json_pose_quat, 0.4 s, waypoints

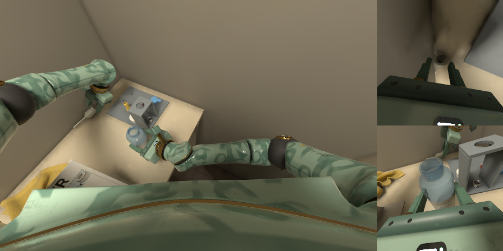R 335 178 73, 46 81 -37, 87 -50 0, 64. L 518 416 40, -18 57 -80, -57 -72 -38, 41. Base. Camera 113 -2 587, 47 -2 -88, -4 -100 0
{"right": {"position": [0.335, 0.178, 0.073], "rotation": [0.282, -0.717, -0.414, -0.485], "gripper": 0.064}, "left": {"position": [0.518, 0.416, 0.040], "rotation": [0.261, -0.912, 0.264, 0.175], "gripper": 0.041}, "base": [0.000, 0.000, 0.000]}

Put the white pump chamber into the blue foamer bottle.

{"right": {"position": [0.326, 0.123, 0.066], "rotation": [0.309, -0.692, -0.455, -0.467], "gripper": 0.059}, "left": {"position": [0.516, 0.423, 0.029]}}
